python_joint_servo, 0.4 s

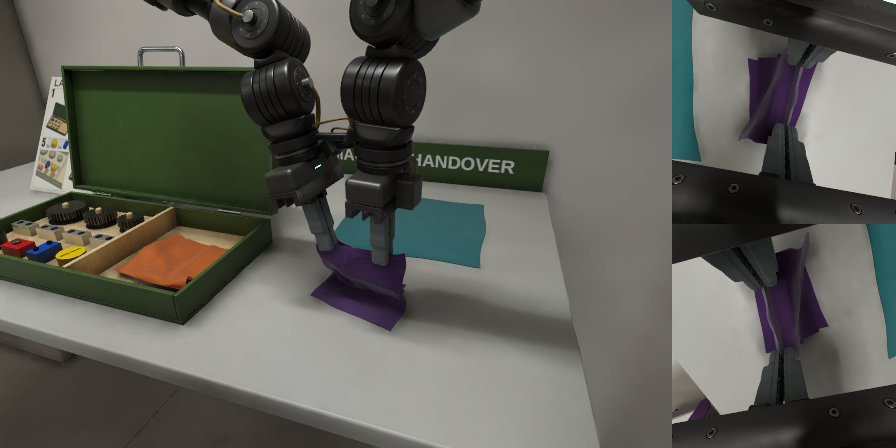R joints 73 3 -115 90 -63 -20 82, 424 -42 94, 4 0 -100, 99 9 4, 4. L joints 68 17 -111 99 -47 -26 78, 415 44 93, 7 -28 -96, -100 -9 -4, 2. Torso joints 944. Base. Camera -8 -280 367, 73 53 -42, 58 -82 -2
right.servo_j([1.268, 0.055, -2.013, 1.577, -1.106, -0.349, 1.424])
right.gripper.move(0.004)
left.servo_j([1.180, 0.294, -1.936, 1.734, -0.828, -0.446, 1.359])
left.gripper.move(0.002)
torso.move(0.944)
base.move(0.000, 0.000, 0.000)

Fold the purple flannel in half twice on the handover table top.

right.servo_j([1.231, 0.050, -2.027, 1.532, -1.080, -0.347, 1.387])
right.gripper.move(0.006)
left.servo_j([1.142, 0.289, -1.944, 1.691, -0.796, -0.441, 1.317])
left.gripper.move(0.000)
